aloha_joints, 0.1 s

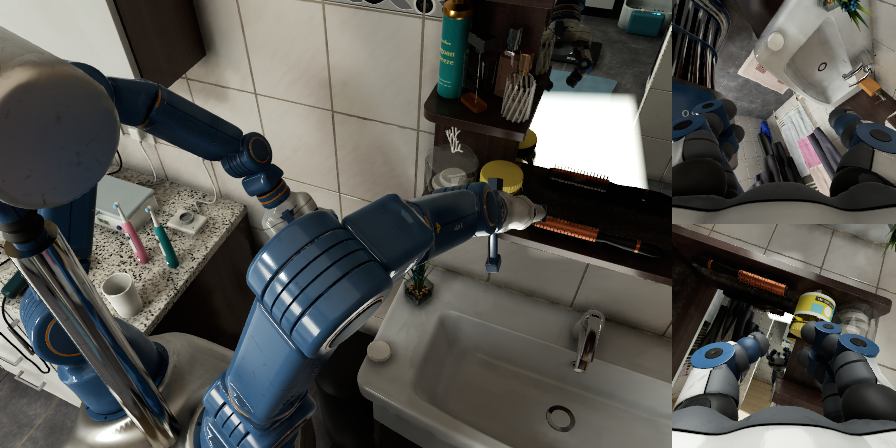R joints 20 -5 -1 123 -52 7 -81, 467 -392 1306, 75 -19 -64, -1 96 -29, 28, tips 0 -26 115, 15 25 117, -15 25 117. L joints -23 31 -5 118 28 33 130, 393 -52 1155, -4 -54 -84, 72 -60 35, 86, tips 0 55 116, 15 -54 118, -15 -54 118. Torso joints 339. Camera -213 -455 1967, 60 34 -72, 43 -90 -7
[-0.401, 0.541, -0.090, 2.052, 0.497, 0.580, 2.272, 0.75, 0.000, 0.055, 0.116, 0.015, -0.054, 0.118, -0.015, -0.054, 0.118, 0.346, -0.090, -0.025, 2.151, -0.902, 0.121, -1.405, 0.24, 0.000, -0.026, 0.115, 0.015, 0.025, 0.117, -0.015, 0.025, 0.117, 0.339]

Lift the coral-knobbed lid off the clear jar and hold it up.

[-0.364, 0.569, -0.060, 2.066, 0.558, 0.538, 2.248, 0.76, 0.000, 0.055, 0.116, 0.015, -0.054, 0.118, -0.015, -0.054, 0.118, 0.219, -0.089, -0.172, 2.167, -0.810, 0.038, -1.514, 0.12, 0.000, -0.021, 0.113, 0.015, 0.019, 0.115, -0.015, 0.019, 0.115, 0.339]
